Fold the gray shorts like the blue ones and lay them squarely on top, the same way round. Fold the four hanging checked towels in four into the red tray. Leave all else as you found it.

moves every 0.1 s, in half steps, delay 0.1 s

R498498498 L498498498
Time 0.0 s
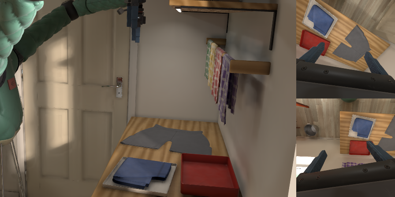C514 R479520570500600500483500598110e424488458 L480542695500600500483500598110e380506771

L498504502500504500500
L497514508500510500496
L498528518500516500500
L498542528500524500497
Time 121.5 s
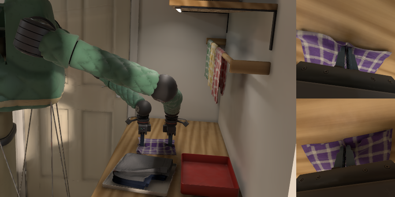C514 R534689719501600500501500400004e510580606 L494689718500600500500500600007e419598813

R498486498 L496492498
R498474498500498500500 L496480496500498500500
R498464498500496500500 L496468498500498500500
R498456498 L496460498500496500500
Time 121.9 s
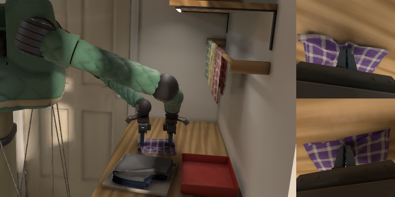C514 R534686719501600500502500400004e511579605 L494686718500600500499500600002e419597813

R498450496e506480503 L498452498500498500500e510480505
R498442496e508472503 L498440498500502500500
R500432496500502500500e508472497 L500430498
R498426496e508472495 L498426500500502502500
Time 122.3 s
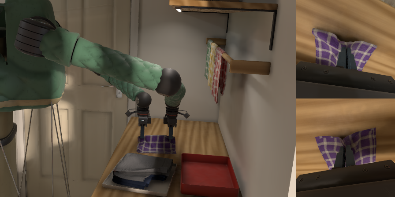C514 R534675719501600500502500400004e513573603 L494675718500600500498500600002e419593816

R498426496500502502500e508470497 L500426500
R498426496500504502500e508468499 L498428500500504500500
R500436496500506500500 L498438500502506500500
R499446492500510500500 L500446498502510500500
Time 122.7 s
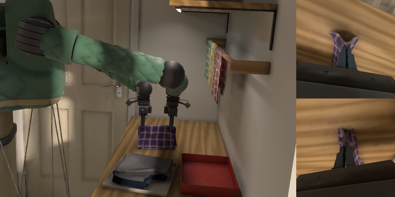C514 R534660718500600500500500400004e516565600 L494660718500600500501500600002e420586818

R500456480502518500500 L505454492502518500500
R507460463504528498500 L511460485502528500500
R513466443504534498500 L518466476504534500500
R516468428504534500500e502490436 L525468470504534498500
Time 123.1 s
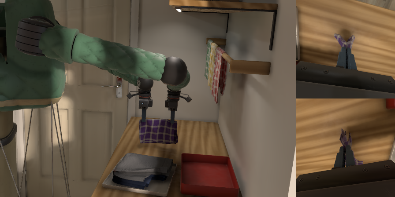C514 R535651714501600501484502401004e517560593 L495652717500600501516499599002e423582819

R519470414504534500500e502488426 L531470461504534498500
R520472406504534500500e499486420 L537472459504534500500
R519476400502534500500e492496412 L538476455504534500500
R521478398502534500500e488498411 L542478454504534498500
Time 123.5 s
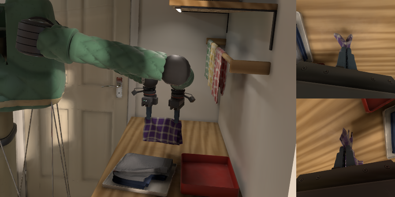C514 R539646695502600504460505408004e518556576 L503646709502600504540496592002e433581814

R518486402504532500500e487498419 L540486454504532498500
R518490406504534498500 L540490452504534498500
R514494412504534496500 L540494452506534495500
R513496415505532494500 L542494450505532492500e554494453
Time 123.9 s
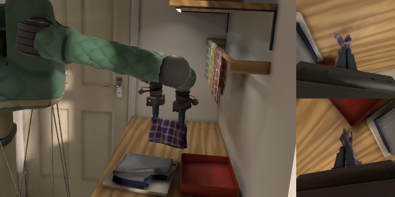C514 R543643676505600506439507421004e515554555 L512644700504600506561493579002e444580806

R510498411505532492500 L545496446505532490500e556492451
R510498409505534490500 L547496442505534490500
R508498409505534492500 L549498438505534492500
R510496409505534492500 L551498435505534492500
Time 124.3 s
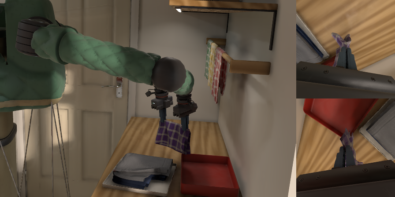C514 R546643657513599507423515439004e509554537 L522643688513599507577485562002e455578797

R508498411503532492500e468502436 L553498437505532490500
R508498413503534490500e466500437 L555498437505534490500
R509496419505534490500e467502443 L553496439505534490500
R511498423505532492500 L553496441505532490500
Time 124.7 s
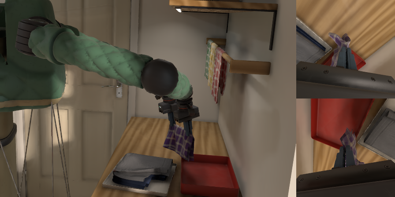C514 R548643638521598507411522460004e501553521 L533644674521598507589478540002e465577785

R514498429505532492500 L553496443505532490500
R515496437503532492500 L554496447503532490500
R517498442503530490500 L556498451503530490500e536490447
R522498450503526488500 L556498455503526490500e534490447
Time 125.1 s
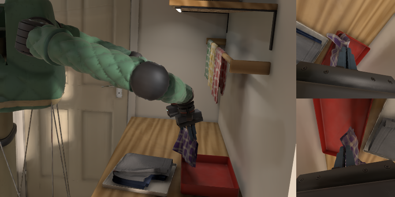C514 R552643623528596504406529482004e493554509 L545644662529596505594471518002e474575774

R526502456501522488500 L557500459501522488500e528496449
R531504459501518488500 L555506463499518486500
R535508463499516486500 L557508465499516486500
R539510464499514486500 L557510465501514486500
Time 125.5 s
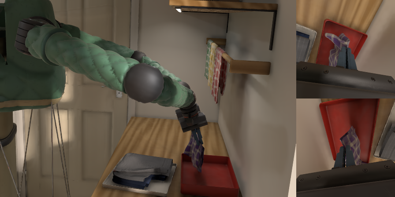C514 R558645613537593501407537497004e488555503 L558645653537593501593463503002e479573765

R539510468499514488500 L556512471501514488500
R536510473501514488500 L552512473499514488500
R527508484501510490500e509508513 L538508481499510490500
R519506490499506494500e511506515 L525504488499506492500
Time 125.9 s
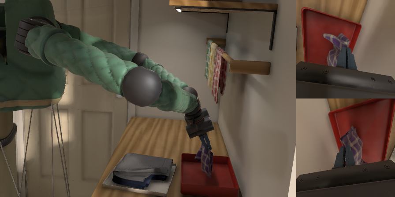C514 R567648607545589497411545506004e487557502 L570648647545589497589455494002e482575757

L512500495
R500498500500502498500
hold
L496496502
